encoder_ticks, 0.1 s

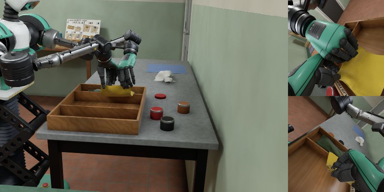R joints 86 46 -72 100 105 -71 -40, 481 -70 963, 1 -1 -100, 0 100 -1, 0, tips 14 37 126, 22 51 126, 2 50 126, -12 47 122, -27 49 109. L joints 80 4 -49 57 83 -86 -71, 579 -72 965, 18 -8 -98, 36 93 -1, 0, tips 15 -40 124, 21 -54 126, 5 -54 126, -12 -47 122, -28 -49 109. Torso joints 226. Base. Camera 732 -1287 1325, -6 95 -32, 100 7 3
3026,2567,1229,3182,3248,1238,1593,0,14,37,126,22,51,126,2,50,126,-12,47,122,-27,49,109,2954,2093,1488,2698,2992,1069,1240,0,15,-40,124,21,-54,126,5,-54,126,-12,-47,122,-28,-49,109,226,0,0,2048

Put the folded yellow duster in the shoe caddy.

3012,2591,1223,3184,3252,1245,1565,0,19,75,107,19,33,117,5,39,120,-12,47,122,-27,50,109,2949,2067,1478,2671,2978,1091,1244,0,19,-73,107,19,-35,117,5,-43,120,-12,-47,122,-28,-50,109,226,0,0,2048
